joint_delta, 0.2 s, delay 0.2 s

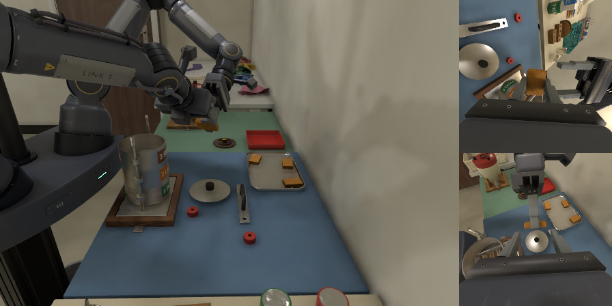R joints 7 50 51 100 -20 31 -48, 431 139 259, -1 76 -65, 100 2 1, 63. L joints 44 28 31 102 19 63 -24, 430 192 229, 1 -79 -62, 1 -62 79, 36. Torso joints 491. Base. Camera 704 -469 502, -27 85 -45, 95 31 1

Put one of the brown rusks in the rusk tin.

R465533472491489462512500 L500500500500500500500498 B500500500
